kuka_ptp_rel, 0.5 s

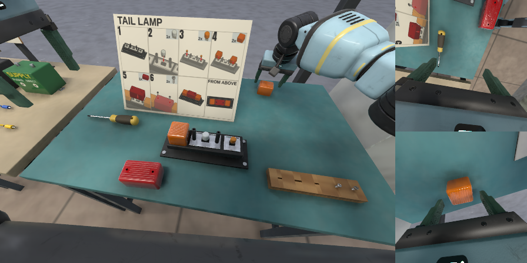R joints 126 20 -95 44 84 -76 -140, 755 -254 51, 30 -7 -95, 26 97 1, 85. L joints 153 58 -89 108 -65 110 -40, 437 301 234, 0 0 -100, -100 9 0, 110. Torso joints 331. Base. Head 4 52. Camera 213 5 384, 61 4 -79, 6 -100 0

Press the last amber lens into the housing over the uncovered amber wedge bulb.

R: PTP_REL {A1 -1.83, A2 0.21, A3 0.02, A4 0.62, A5 -1.02, A6 1.60, A7 0.80}
R: GRIP(66.8)
